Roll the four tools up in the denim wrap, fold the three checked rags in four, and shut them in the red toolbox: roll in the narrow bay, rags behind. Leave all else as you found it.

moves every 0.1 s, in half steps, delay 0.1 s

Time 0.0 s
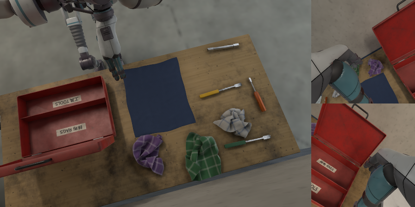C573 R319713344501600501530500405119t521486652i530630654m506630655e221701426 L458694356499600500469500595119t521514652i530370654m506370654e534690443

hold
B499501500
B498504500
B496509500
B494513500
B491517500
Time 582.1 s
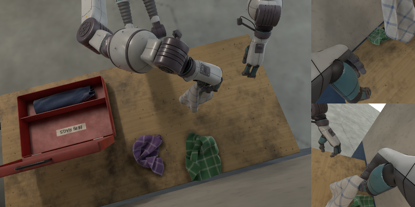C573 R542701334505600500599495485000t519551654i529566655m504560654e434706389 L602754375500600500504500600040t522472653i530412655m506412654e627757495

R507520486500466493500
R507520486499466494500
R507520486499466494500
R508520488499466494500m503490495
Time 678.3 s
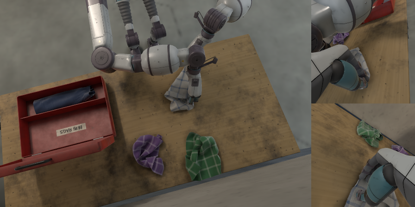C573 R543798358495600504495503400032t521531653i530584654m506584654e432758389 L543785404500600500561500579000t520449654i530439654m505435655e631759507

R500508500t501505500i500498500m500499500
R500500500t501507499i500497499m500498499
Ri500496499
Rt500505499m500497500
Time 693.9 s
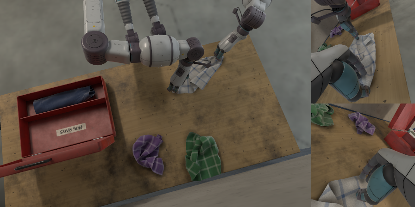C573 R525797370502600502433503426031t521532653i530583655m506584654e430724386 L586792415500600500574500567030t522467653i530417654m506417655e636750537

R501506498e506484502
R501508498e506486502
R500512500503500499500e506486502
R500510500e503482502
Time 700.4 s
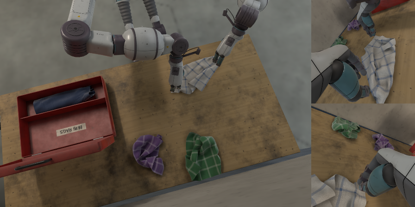C573 R523791368507600498479500402000t520553652i530564655m506561653e414707388 L579782402500600500550500587030t522467653i530417654m506417655e635752526

R487494491500464490500t503513495i499490496m500498499 L469502454498470499500
R488490489500464490500t502507497i500493497m500499500 L469502454498472499500
R488494489500466490500t501500499i500497499m499502501 L466508457498472499500e488510450
R488496489501466491500t501497500i500499500m499503501 L464514458498472499500
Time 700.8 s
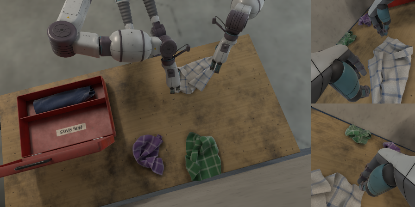C573 R520789366514599501505500400000t520554652i531564655m506562653e400709389 L573782393500600500531500595030t522467653i530417654m506417655e633755516

R490496490501466491500t501499500 L462516459498472499500
R488498489504466491500t501499500e439512511 L460520460499472502500
R489498488504466491500i500500499e442508513 L461520461497472501500
R491498489504468491500m500499500 L465518463498474499500
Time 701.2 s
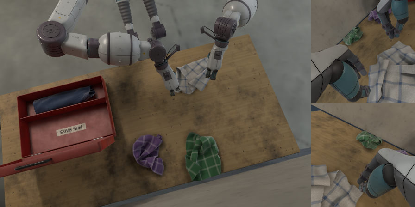C573 R518788365518598506529501404000t519552652i530564655m505565654e388711391 L565785384499600500511500599030t522467653i530417654m506417655e630759505

R494498491503472492500 L470516470498478499500
R495500494502480494500m501499500 L479510478500484500500
R496500495501488496500i500499500 L487508486500492500500
R498500499t501501500
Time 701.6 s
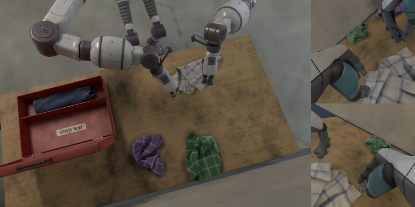C573 R517788363521597511545500411000t519551652i531565654m505564654e380713392 L559788378500600499496501600030t522467653i530417654m506417655e626762495

L498502499
hold
Rm500499500
Lt500502500i500498500m500497500
Rt501494501i500505501m500505500 L498502499500502500500t500505500i500495500m500495500
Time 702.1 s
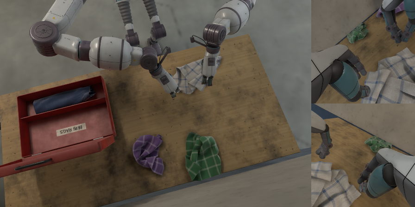C573 R517788363522597511546500411000t519551652i531565655m506564655e379714393 L559789378500600499496501600030t522467653i530417654m506417655e625763494

R497500501t501483501i501517501m500512500 L498502499501506498500m500495500
R496500499t501478501i501520501m500525501 L499506497501512498500
R492500497501502503500t501480500i500520500m500519500 L499508497503520499500
R491500496499504504500m500513499 L498510496503526499500
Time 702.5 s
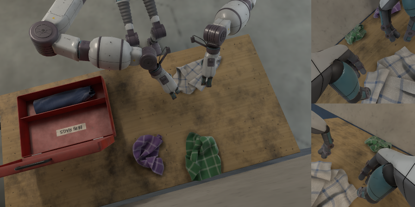C573 R517788363522597511546500411027t520534653i532582656m506582655e378714393 L559789378500600500502500600040t521472653i530412654m506412655e625763494

R491500496i499505499m500504499 L499510494503528499500
R489500498499504502500 L497514493503528499500e501496498
R489500498498504503500t500500501i499499499 L496516495503526499500
R491500499498506503500 L498518496503518499500
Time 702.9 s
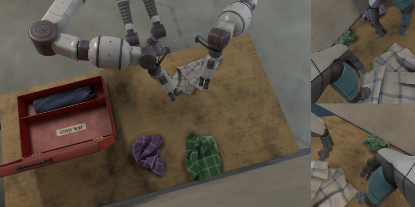C573 R514788362519598509543500410043t521526653i530589655m506589654e378713393 L558792376501600502524498597040t521472653i530412654m506412655e625763494

R494500498499506504500e507488500 L497522498502512501500
R494500498499506504500 L497524498502506501500
R496498499498506503500 L498522499500504500500
R497500501498504503500 L498516499
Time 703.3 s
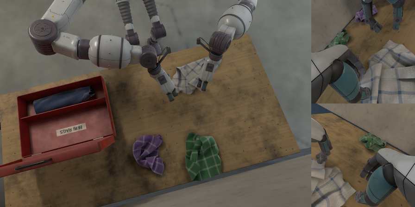C573 R513788362517598508540500408042t521526654i530589654m506589654e379712393 L558796376501600503529497595040t521472653i530412654m506412655e625764494

R498500499 L498510499500500500500
L500504500
R500500500500502500500 L500502500
hold
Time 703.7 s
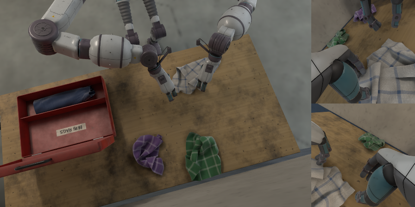C573 R513788362516598507539500408042t521527654i530589654m506589654e379711393 L558798376501600503530497595040t521472653i530412654m506412655e624765494

hold
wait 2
L500502500
L502506501
L502510501
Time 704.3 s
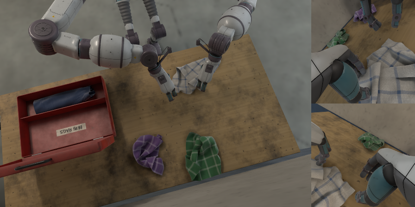C573 R513788362517598507538500407042t521527654i530589654m506589654e379711393 L557798376501600503530497595040t521472653i530412654m506412655e624765494

L502512501
L499512502
L500500500
hold
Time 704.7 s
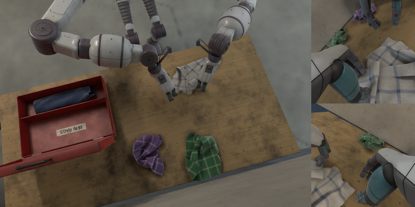C573 R513788362517598507538500407042t521527654i530589654m506589654e379711393 L558800376501600502530497595040t521472653i530412654m506412655e624766494

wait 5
L500502500
L500504500
L499506502
hold
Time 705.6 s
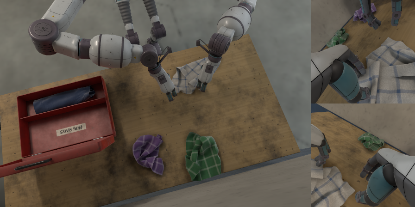C573 R513788362517598507538500407042t521527654i530589654m506589654e379711393 L558800376501600503530497595040t521472653i530412654m506412655e624766494

L500508500
Li501500501
L500506500
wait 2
Lt500499500i500503500m500502500
L501508503t500496501i500507500m500505500
L501506506m500505500
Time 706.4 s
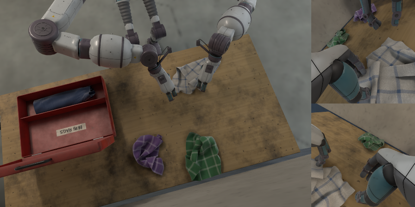C573 R513788362517598507538500407042t521527654i530589654m506589654e379712393 L558800376501600502530498595039t521472653i530413655m506412655e624766495

Lt500496500i500507500m500505500
L501508506t500494500i500507500m500505500
L501506506i500507500m500505500
L503506507t500495500i500507500m500505500
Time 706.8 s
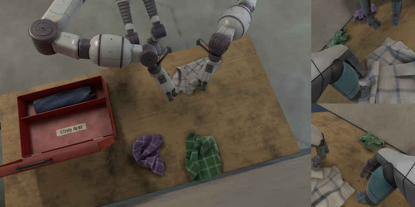C573 R513788362517598507538500407042t521527654i530589654m506589654e379712393 L558800377501600502530498595027t522467653i530420655m506419655e625766495

L503506507t500495500i500507500m500505500
L501506506t500494500i500507500m500505500
L501508506t500494500i500508499m500505500
L501506506t500494500i500508499m500505500
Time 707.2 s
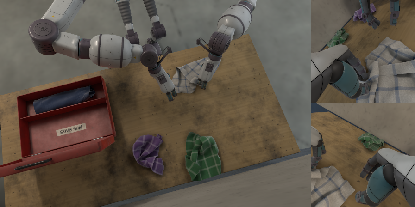C573 R513788362517598507538500407042t521527654i530589654m506589654e379712393 L558800378501600502530497595014t522461654i530429655m506425655e625766496

L504506505t500494500i500507500m500505500
L502506504t500494500i500505500m500506500
L502506504t500493499i500505499m500506499
L502506504t500492499i500503499m500506500
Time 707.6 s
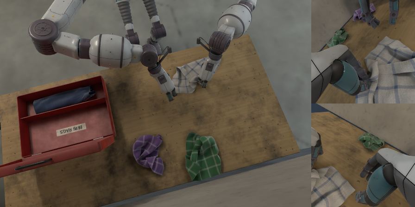C573 R513788362517598507538500407042t521527654i530589654m506589654e379711393 L558800379501600503530497595002t522455654i530435655m506431655e625765497

L504506505t500497499m500506500
L503506507m500506500
Lt500488497i499510497m500504498
Lt502475492i498517494m501506496
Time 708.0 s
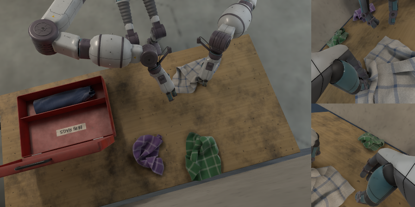C573 R513788362517598507538500407042t521527654i530589654m506589654e379711393 L559800380501600503530497595000t522455654i531435656m506436656e626765498

Lt504464486i498524490m501509494
Lt504463484i498525489m501511494
L501504498m501511494
hold
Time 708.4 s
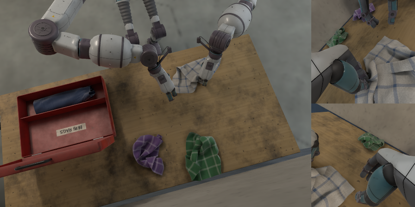C573 R513788362517598507538500407042t521527654i530589654m506589654e379711393 L559800380501600503530497595000t521454654i530437655m505436655e626765498

hold
L500500500
L501498498
L504496498
L507488497502500501500
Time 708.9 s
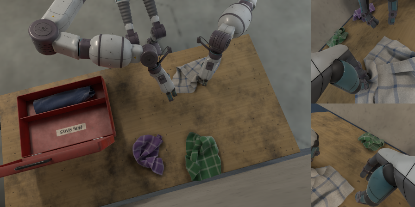C573 R513788362517598507538500407042t521527654i530589654m506589654e379712393 L559799380501600503530497595000t522453654i531437655m506437654e626765498

L508476498501500503500
L512470496502500508500
L518470495502500511500
L522474496504500519500
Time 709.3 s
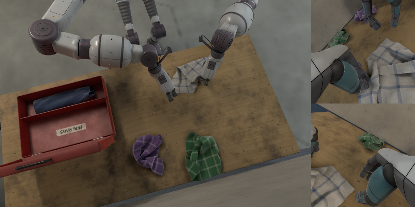C573 R513788362517598507538500408042t521527654i530589654m506589654e379711393 L560795379499600504530497595000t522453654i531437655m506437654e626764498

L523478494505500525500
L525482495505500525500
L521486495504500522500
L515490496503500517500
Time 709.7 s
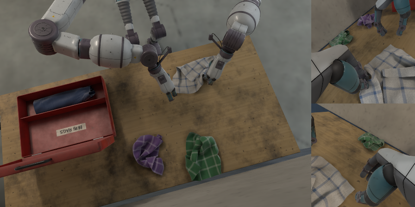C573 R513788362517598507538500407042t521527654i530589654m506589654e379712393 L564791379484598506531499595000t522453654i531437655m506437654e627764500

L509494497502500511500
L506498499
hold
hold
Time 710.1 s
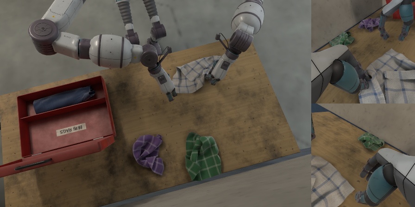C573 R513788362517598507538500407042t521527654i530589654m506589654e379711393 L566789378475597508531500595000t522453654i531437655m506437654e627764501

hold
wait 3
R502500501500504500500
R504502505501508503500
R508504510501514506500
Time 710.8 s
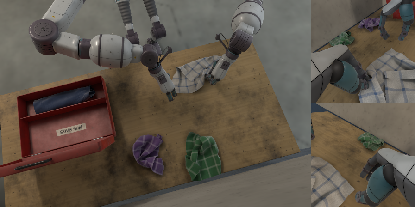C573 R513788362517598506536500407042t521527654i530589654m506589654e379711393 L566789378475597508531500595000t522453654i531437655m506437654e627764501

R511504512500520507500
R514504515499526509500
R517506517500528510500e560482488
R518506520502530511500e571480488
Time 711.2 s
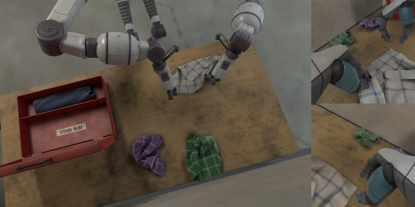C573 R515789364512599504522502402042t521527654i530589654m506589654e386710391 L566789378475597508531500595000t522453654i531437655m506437654e627764501

R518506520502532511500e568486489
R516510519502532511500e570492490
R517508517500532510500e571488493
R517508517500530510500
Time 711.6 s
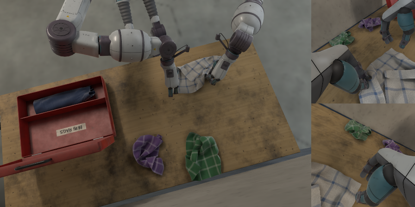C573 R518790368507600504499504400042t521527654i530589654m506589654e400708389 L566789378475597508531500595000t522453654i531437655m506437654e627765501

R515512517500528510500
R515516513502526508500
R514522512501522506500
R512524508501518503500
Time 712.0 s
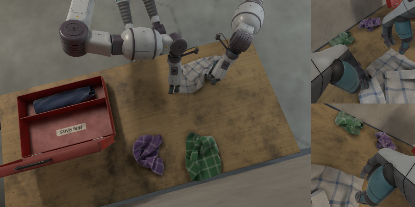C573 R521793371502600504480504402042t521527654i530589654m506589654e412707388 L566789378475597508531500595000t522453654i531437655m506437654e627764501

R508522506499514502500
R507516505499510502500
R503512502500506500500
R502506501
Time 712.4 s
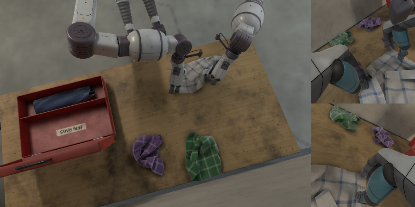C573 R522797372501600503471503404042t521527654i530589654m506589654e419710387 L566789378475597508531500595000t522453654i531437655m506437654e627764501

hold
hold
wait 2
R500502500
R500506500
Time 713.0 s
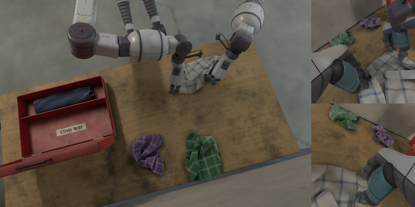C573 R523797372501600503470504405042t521527654i530589654m506589654e419711387 L566789378475597508531500595000t522453654i531437655m506437654e627764501

R500512500e509496501
R500512500499500502500e507500500
R500508500e506502499 Le502494501
R499506502
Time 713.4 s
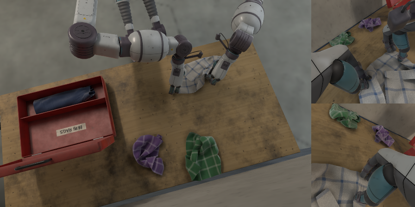C573 R522799372501600503470503405042t521527654i530589654m506589654e420710387 L566789378475597508531500595000t522453654i531437655m506437654e627764501

R500500500 L500500500
hold
Ri500501501
hold
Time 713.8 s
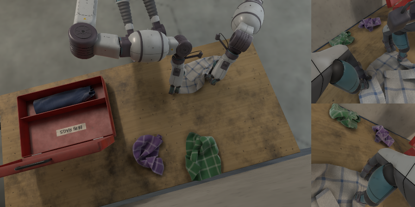C573 R522799372501600503470503405042t521527654i530589654m506589654e420711387 L566789378475597508531500595000t522453654i531437655m506437654e627764501

hold
R500502500
hold
Ri500501500
hold
R500504500
hold
R500506500i500502500
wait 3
R499504502t500504499i500498500m500498500
R501506503t500507499i500496500m500496500
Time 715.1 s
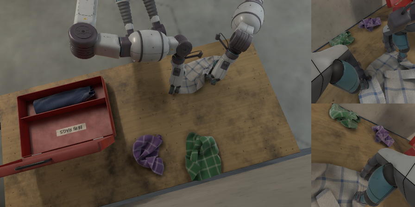C573 R523800372501600502470502405042t521527654i530589654m506589654e420711387 L566789378475597508531500595000t522453654i531437655m506437654e628764501

R502506504t500506500m500496500
R503504507i500495500m500496500
R503506507t500503500i500496500m500496500
R503506507t500504500i500496500m500496500
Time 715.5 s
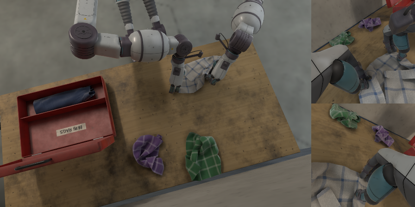C573 R523800373501600502470502405031t521533653i530585654m506584654e420711387 L566789378475597508531500595000t522453654i531437655m506437654e627764501

Rt500504500i500496500m500496500
R501504506t500504500i500496500m500496500
R501506506t500504500i500496500m500496500
R503506507t500504500i500496500m500495500
